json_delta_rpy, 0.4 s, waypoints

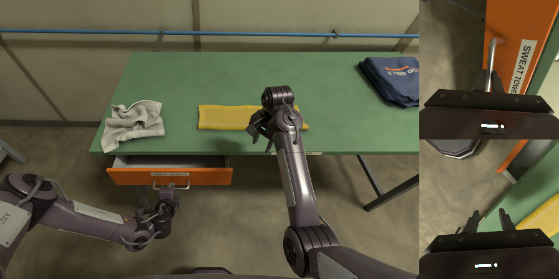R 557 -181 887, 0 0 -100, 71 70 0, 44. L 483 152 692, 82 1 -57, 57 1 82, 12. Base. Head 0 52. Camera 133 1 1463, 61 0 -79, 0 -100 0

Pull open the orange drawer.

{"right": {"position": {"x": -0.7, "y": 0.1, "z": 0.5}}, "left": {"position": {"x": -141.2, "y": -2.6, "z": -2.4}, "rotation": {"roll": 1.0, "pitch": -0.4, "yaw": 0.4}, "grip": 0.00}, "base": {"forward": 0.2, "left": -0.1, "turn_left": 0.0}}
